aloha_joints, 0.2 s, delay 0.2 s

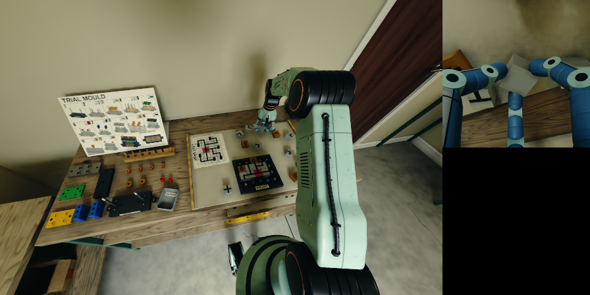R joints 13 47 72 2 54 -52, 588 -141 55, 0 0 -100, 79 61 0, 31, tips 0 -20 145, 22 12 146, -23 12 146. Torso joints 290. Base. Camera 44 197 682, 58 -11 -80, -18 -98 0
[0.230, 0.816, 1.261, 0.036, 0.951, -0.904, 0.22, 0.000, -0.020, 0.145, 0.022, 0.012, 0.146, -0.023, 0.012, 0.146, 0.290, 0.000, 0.000, 0.000]

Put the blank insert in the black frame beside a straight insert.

[0.222, 0.643, 1.499, 0.036, 0.885, -1.061, 0.11, 0.000, -0.014, 0.143, 0.010, 0.006, 0.142, -0.011, 0.007, 0.142, 0.290, 0.000, 0.000, 0.000]
